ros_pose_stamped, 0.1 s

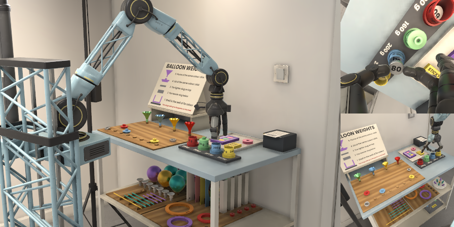R 600 -376 90, 0 0 -100, 93 36 0, 27, tips 0 -28 159, 30 98 175, 0 22 161, -30 95 176. Camera -1037 -1296 584, 79 57 -20, 58 -81 -1
pose: {position: {x: 0.5996, y: -0.3765, z: 0.0897}, orientation: {x: -0.566, y: -0.825, z: -0.001, w: 0.001}}
gripper: {position: 0.0267}
thumb: {thumb_x: 0.0000, thumb_y: -0.0279, thumb_z: 0.1588}
index: {index_x: 0.0303, index_y: 0.0982, index_z: 0.1752}
middle: {middle_x: 0.0000, middle_y: 0.0221, middle_z: 0.1607}
ring: {ring_x: -0.0303, ring_y: 0.0949, ring_z: 0.1759}

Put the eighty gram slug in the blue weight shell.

pose: {position: {x: 0.5997, y: -0.3763, z: 0.0868}, orientation: {x: -0.565, y: -0.825, z: 0.000, w: 0.001}}
gripper: {position: 0.0118}
thumb: {thumb_x: 0.0000, thumb_y: -0.0201, thumb_z: 0.1554}
index: {index_x: 0.0303, index_y: 0.0984, index_z: 0.1752}
middle: {middle_x: 0.0000, middle_y: 0.0107, middle_z: 0.1554}
ring: {ring_x: -0.0303, ring_y: 0.0946, ring_z: 0.1761}
